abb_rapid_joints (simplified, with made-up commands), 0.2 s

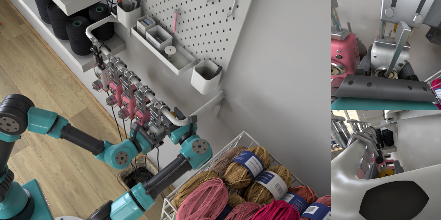R joints -9 42 38 69 84 -79, 731 -58 1381, 1 100 2, 100 -1 2, 38. L joints -32 31 107 -130 60 129, 686 -41 1279, 99 15 -5, 15 -99 0, 56. Camera 363 -499 2321, 33 42 -85, 84 -54 6
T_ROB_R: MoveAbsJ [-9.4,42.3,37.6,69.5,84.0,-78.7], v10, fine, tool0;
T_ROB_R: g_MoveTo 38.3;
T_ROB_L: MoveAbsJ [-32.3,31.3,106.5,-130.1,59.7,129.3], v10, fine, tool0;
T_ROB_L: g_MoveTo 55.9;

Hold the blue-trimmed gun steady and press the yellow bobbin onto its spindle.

T_ROB_R: MoveAbsJ [-10.2,42.5,37.5,69.3,83.2,-78.5], v60, fine, tool0;
T_ROB_R: g_MoveTo 28.4;
T_ROB_L: MoveAbsJ [-32.4,31.3,106.5,-129.9,59.8,129.1], v10, fine, tool0;
T_ROB_L: g_MoveTo 46.0;
